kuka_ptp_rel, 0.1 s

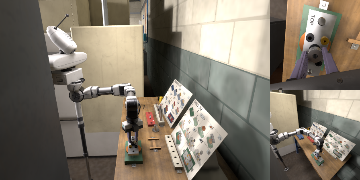R joints -21 94 86 91 86 94 156, 737 -232 95, 0 0 -100, 73 68 0, 31. Torso joints 623. Camera 1011 -1083 699, -27 91 -32, 96 28 -3

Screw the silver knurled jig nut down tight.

PTP_REL {A1 -0.02, A2 0.00, A3 -0.01, A4 0.01, A5 -0.01, A6 0.00, A7 0.90}
GRIP(46.3)
